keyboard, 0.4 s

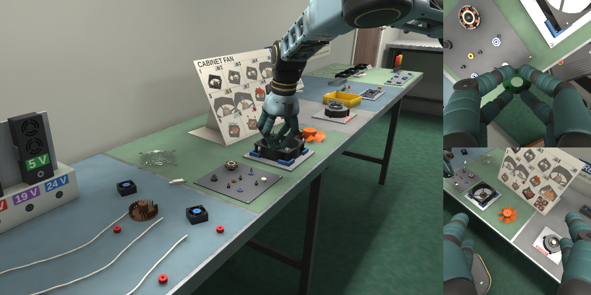R 557 75 1207, -80 60 3, -3 -9 100, 112, tips 19 -66 131, 19 66 131, -19 66 131, -19 -66 131. L 140 344 851, -6 99 10, 97 3 26, 5, tips 19 10 131, 19 -12 131, -19 -13 132, -19 12 132. Base. Camera 462, 0 39 92, 100 0 0

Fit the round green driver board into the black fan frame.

L> d1 w19 i2 j1 x5
